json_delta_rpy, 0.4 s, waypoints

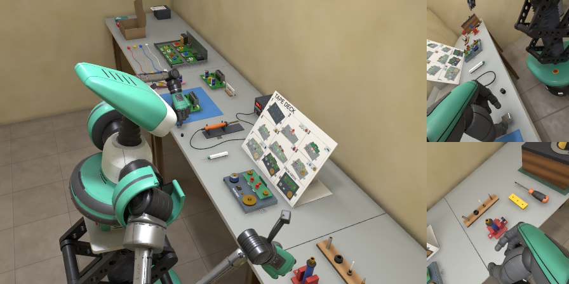R 360 -423 202, 32 72 -61, 53 -67 -52, 13, tips 15 27 124, 15 67 125, 6 43 74, -10 40 66, -22 39 60. L 410 525 38, -2 -6 -100, -6 100 -6, 14, tips 15 -27 124, 15 -67 125, 6 -44 74, -10 -40 66, -22 -39 59. Base. Camera -103 -985 1096, 34 73 -60, 91 -41 2

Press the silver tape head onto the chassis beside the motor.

{"right": {"position": {"x": -0.1, "y": -0.1, "z": -0.1}, "thumb": {"thumb_x": 0.2, "thumb_y": -0.3, "thumb_z": 0.0}, "index": {"index_x": -0.1, "index_y": -0.3, "index_z": -0.1}, "middle": {"middle_x": 0.4, "middle_y": 0.3, "middle_z": -0.4}, "ring": {"ring_x": -0.1, "ring_y": -0.1, "ring_z": -0.8}, "little": {"little_x": 0.2, "little_y": 0.0, "little_z": 0.1}}, "left": {"position": {"x": 1.6, "y": 0.4, "z": -25.6}, "rotation": {"roll": 0.4, "pitch": -0.2, "yaw": -1.5}, "thumb": {"thumb_x": 0.2, "thumb_y": 0.5, "thumb_z": -0.2}, "index": {"index_x": -1.0, "index_y": -0.2, "index_z": 0.2}, "middle": {"middle_x": 0.3, "middle_y": -0.1, "middle_z": -0.3}, "little": {"little_x": 0.1, "little_y": 0.0, "little_z": -0.1}}, "base": {"forward": 0.1, "left": 0.1, "turn_left": 0.0}}
